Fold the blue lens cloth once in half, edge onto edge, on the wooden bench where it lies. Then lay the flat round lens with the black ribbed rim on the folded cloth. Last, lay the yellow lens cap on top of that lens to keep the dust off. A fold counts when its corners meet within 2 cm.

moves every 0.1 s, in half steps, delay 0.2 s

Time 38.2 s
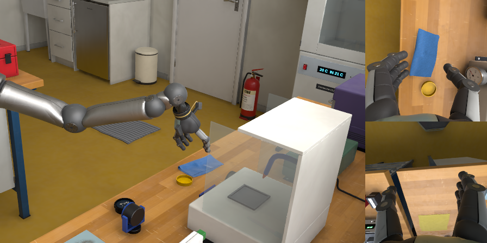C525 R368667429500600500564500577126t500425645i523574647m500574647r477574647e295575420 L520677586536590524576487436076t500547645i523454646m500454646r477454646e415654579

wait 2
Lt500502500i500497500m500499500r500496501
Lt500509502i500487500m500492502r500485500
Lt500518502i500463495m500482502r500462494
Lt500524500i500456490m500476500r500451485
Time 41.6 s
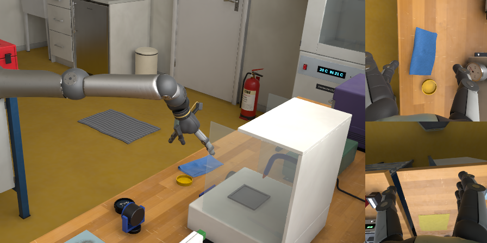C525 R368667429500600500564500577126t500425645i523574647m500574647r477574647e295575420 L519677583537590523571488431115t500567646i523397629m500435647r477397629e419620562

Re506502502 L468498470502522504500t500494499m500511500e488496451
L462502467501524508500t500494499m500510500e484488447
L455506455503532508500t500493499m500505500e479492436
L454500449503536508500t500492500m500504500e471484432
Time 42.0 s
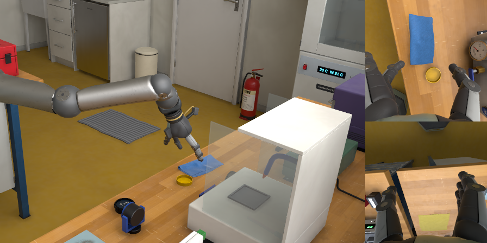C525 R368667429500600500564500577126t500425645i523574647m500574647r477574647e296575420 L512679576536591518559492420094t500559646i523397629m500447647r477397629e416627549

L450504446503538508500t500496500m500501500e472484438
L450502448504538506500t500500501i500501501m500508500r500501501e472486442
L450504446504538506500t500502500i500501500m500501500r500501500e470488446
L452504448504536506500t500498500r500500499e469488452
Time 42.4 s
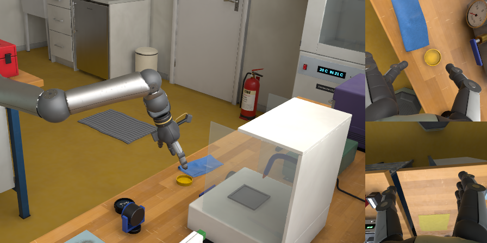C525 R368667429500600500564500577126t500425645i523574647m500574647r477574647e295575420 L502681565534593511537497407081t500552645i523397629m500453647r477397629e410624534

Re506504502 L452504448502538504500r500499499e469486456
Re506504502 L450504446502538504500t500495500i500498499m500504500r500500501e469486458
L452502446502538504500t500498500i500496496m500499500r500499500e469480462
L454504447502538502500m500499500e465474461
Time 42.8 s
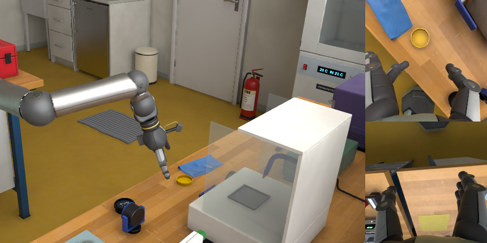C525 R368668429500600500564500577126t500425645i523574647m500574647r477574647e296575420 L492683554533594503510500400079t500552645i523401633m500455647r477398629e403622522

L452504446502538500500t500498500e465470463
L452504448502538502500i500499499e464470467
L452504448502538500500e466466471
L454506449500538500500e464466473
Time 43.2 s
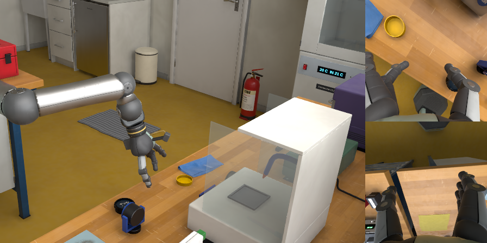C525 R368667429500600500564500577126t500425645i523574647m500574647r477574647e295576421 L482684542531595495481501402077t500550645i523398629m500455647r477397629e395617513

L452508448500538498500e462464475
L455508453500536498500e465468479
L461508457500532498500e471476484
L470508468500524498500e477480488
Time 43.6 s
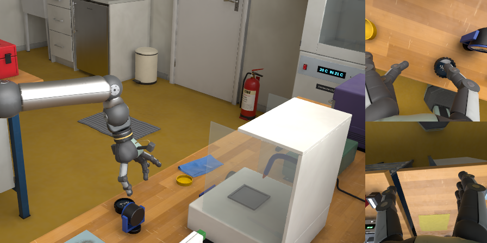C525 R368668429500600500564500577126t500425645i523574647m500574647r477574647e296575420 L472686530529595487454502411076t500548645i523398629m500455647r477397629e386609507

L478506478500516498500e484486493
L487502489500510500500e494492498
L494500496e500500500
L498498500500500500500e502498502
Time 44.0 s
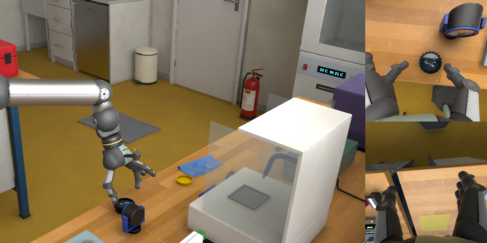C525 R368667429500600500564500577126t500425645i523574647m500574647r477574647e295575420 L465688522528594482438503422076t500548645i523398629m500455647r477397629e381604504

Le504502502
hold
hold
hold
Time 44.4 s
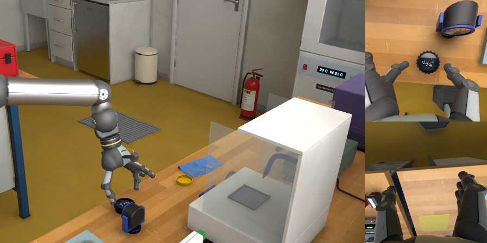C525 R368667429500600500564500577126t500425645i523574647m500574647r477574647e295575420 L464688522528594481436503423076t500548645i523398629m500455647r477397629e380603504

hold
L500500502
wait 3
L498502500
L496508498498500498500e500494502
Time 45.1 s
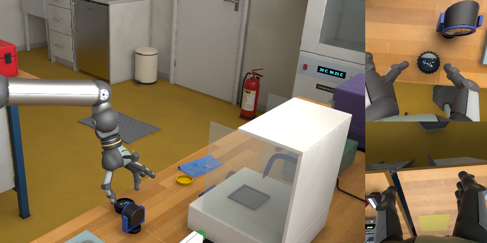C525 R368667429500600500564500577126t500425645i523574647m500574647r477574647e295575420 L465688522528594482437503423076t500548645i523398629m500455647r477397629e381604504

L496514496e500492502
L496516496498500498500t500499500m500502500e500498500
L496520498498500498500t500496500m500505500e500506498
L496524498498500498500e498512496
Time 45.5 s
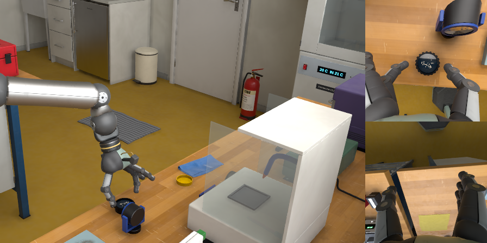C525 R368667429500600500564500577126t500425645i523574647m500574647r477574647e295575420 L464690521528594481437503423076t500548645i523398629m500455647r477397629e380603504

L498520500m500505500
L498514500t500497500m500505500
L498508502t500496500m500505500
L498504502m500505500
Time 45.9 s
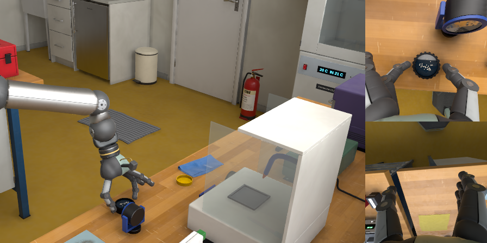C525 R368667429500600500564500577126t500425645i523574647m500574647r477574647e295575420 L464695520529593480437503423068t500545645i523398629m500460647r477397629e380604504

Lt500496500m500505500
Lt500495500m500505500
Lm500505500
Lt500495500m500505500
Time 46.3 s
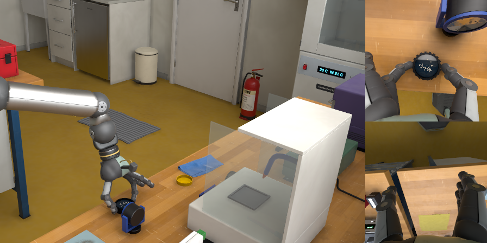C525 R368667429500600500564500577126t500425645i523574647m500574647r477574647e295575420 L464696520529593480437503423059t500541645i523398629m500465647r477397629e381605504

Lt500497499m500505499
Lt500492498i500503503m500512497r500503502
Lt500488498i500506505m500520495r500506505
Lt500487498i500506505m500520495r500506505
Lt500486498i500506505m500521495r500506505
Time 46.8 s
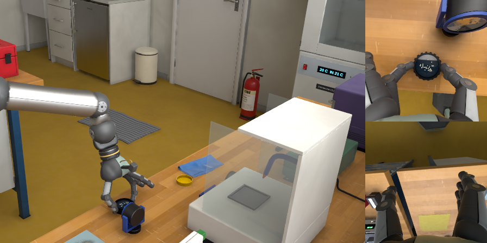C525 R368667429500600500564500577126t500425645i523574647m500574647r477574647e295575420 L464696520529593480437503423053t500539645i523399630m500468647r477399631e381605504

Lt500485498i500506505r500506505
Li500507505r500507505
Li500507505r500507505
Li500507504
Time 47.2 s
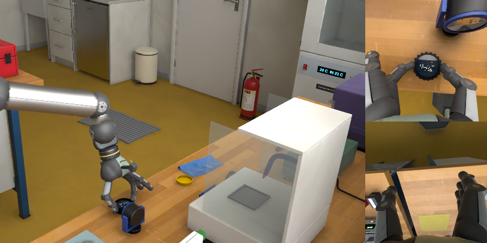C525 R368667429500600500564500577126t500425645i523574647m500574647r477574647e295575420 L464696520529593480437503423052t500538645i523406636m500468646r477406636e381605504

L498492500i500507504r500505503
L498486502i500506504
L503474508500498500500i500507503
L511466517500496500500r500503501
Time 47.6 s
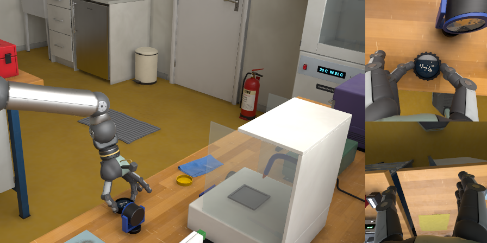C525 R368667429500600500564500577126t500425645i523574647m500574647r477574647e295575420 L464696520529593480437503423052t500538645i523414641m500468647r477413641e381605504

L524462530500492500500i500502501r500503501
L537464545500486502500i500503501r500503502
L552472562500480502500r500505502
L561484573502478502500e555494550
